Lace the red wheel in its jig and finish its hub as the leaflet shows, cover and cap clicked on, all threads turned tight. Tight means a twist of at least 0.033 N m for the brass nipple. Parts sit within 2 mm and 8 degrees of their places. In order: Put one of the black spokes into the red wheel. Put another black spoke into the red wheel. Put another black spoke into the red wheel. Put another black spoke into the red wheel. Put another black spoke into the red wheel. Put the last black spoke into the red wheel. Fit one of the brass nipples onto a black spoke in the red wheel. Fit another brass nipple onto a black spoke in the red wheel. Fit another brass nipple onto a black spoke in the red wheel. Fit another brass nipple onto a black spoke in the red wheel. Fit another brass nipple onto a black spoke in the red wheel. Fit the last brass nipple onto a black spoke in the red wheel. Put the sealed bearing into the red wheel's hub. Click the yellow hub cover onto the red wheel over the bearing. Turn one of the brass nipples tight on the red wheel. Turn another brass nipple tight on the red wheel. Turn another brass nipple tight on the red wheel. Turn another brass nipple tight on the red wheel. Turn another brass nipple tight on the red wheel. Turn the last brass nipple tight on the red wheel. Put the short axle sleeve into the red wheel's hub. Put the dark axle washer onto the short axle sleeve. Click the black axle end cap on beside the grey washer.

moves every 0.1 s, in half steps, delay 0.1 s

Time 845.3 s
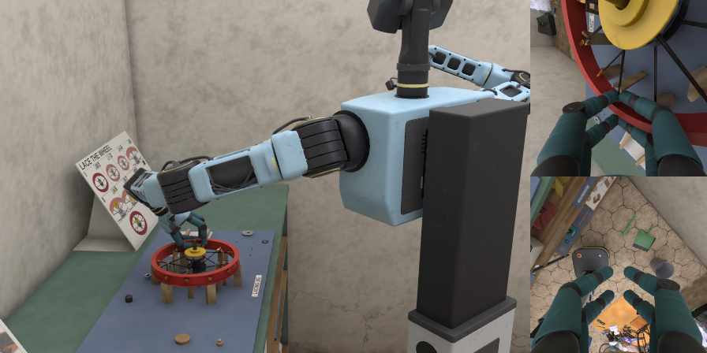C517 R600586639500600500580500561013t519486631i519515631m481515631r481486631e668560619 L454649588564573524429568482000t519507629i519492630m481494628r481505628e461587515

L499502497499498494500
L504502498503504514500
L504500498505510529500
L506496499506512539500
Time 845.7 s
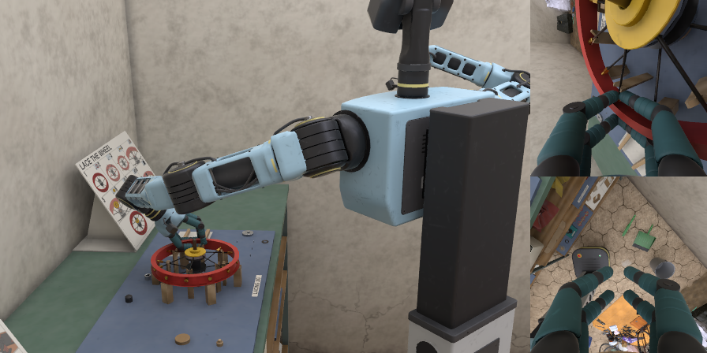C517 R600586640500600500580500561013t519486631i519515631m481515631r481486631e667560619 L454649588566571524431570481000t519508630i519493630m481494628r481505628e461587516

L506494499505512538500
L504496498504508528500
hold
L501500498
